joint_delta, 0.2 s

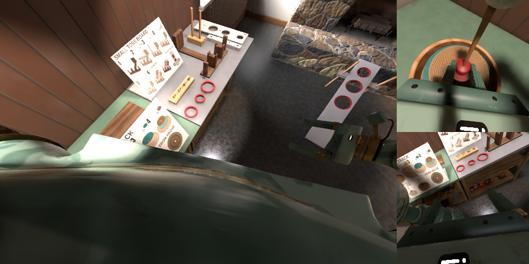R joints -29 52 21 126 118 -71 150, 318 -280 334, 36 73 -58, 87 -49 -7, 110. L joints -51 49 -70 80 2 -99 59, -296 516 102, -8 79 -61, 100 10 -1, 31. Torso joints 523. Base. Camera 78 13 737, 39 9 -92, 22 -97 0

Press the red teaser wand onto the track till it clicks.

R499500501503498501502500 L509493495483494515496490 B500500500
